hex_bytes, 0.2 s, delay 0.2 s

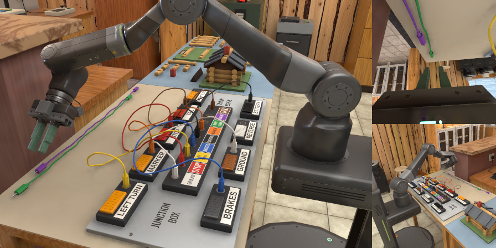R -377 444 717, -26 65 -72, 94 1 -33, 21. Base. Camera 532, 0 46 89, 100 0 0

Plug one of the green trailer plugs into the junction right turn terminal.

8297FA82D800800800CE0800800800
